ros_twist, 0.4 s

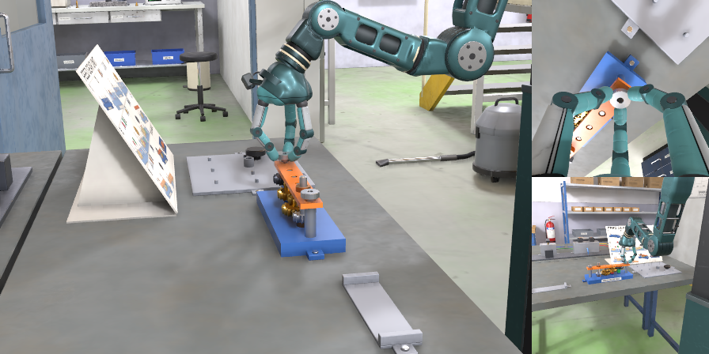R 481 -114 100, 1 0 -100, -99 15 -1, 22, tips 0 -20 152, 17 10 151, -15 9 151. Camera 1050 1047 429, -40 -87 -28, -91 42 -2

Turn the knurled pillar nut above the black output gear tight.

twist: {linear: {x: 0.000, y: -0.005, z: 0.002}, angular: {x: 0.00, y: 0.02, z: 0.40}}
gripper: {position: 0.023}
thumb: {thumb_x: 0.000, thumb_y: -0.030, thumb_z: 0.012}
index: {index_x: 0.036, index_y: 0.021, index_z: 0.018}
middle: {middle_x: -0.034, middle_y: 0.020, middle_z: 0.017}
